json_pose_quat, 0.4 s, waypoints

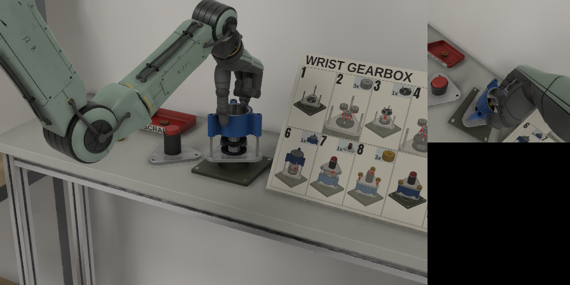R 700 25 139, 1 0 -100, 97 22 1, 48, tips 20 10 149, 20 102 150, 8 54 76, -14 52 68. Camera -399 -909 708, 68 61 -41, 67 -74 0
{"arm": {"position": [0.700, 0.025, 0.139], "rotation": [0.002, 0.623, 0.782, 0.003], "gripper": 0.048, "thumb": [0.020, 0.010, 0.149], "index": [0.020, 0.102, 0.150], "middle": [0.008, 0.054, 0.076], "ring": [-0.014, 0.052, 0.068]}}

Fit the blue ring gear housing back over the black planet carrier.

{"arm": {"position": [0.700, 0.024, 0.130], "rotation": [0.002, 0.623, 0.782, 0.004], "gripper": 0.033, "thumb": [0.022, 0.034, 0.147], "index": [0.021, 0.078, 0.147], "middle": [0.008, 0.053, 0.077], "ring": [-0.014, 0.051, 0.068]}}
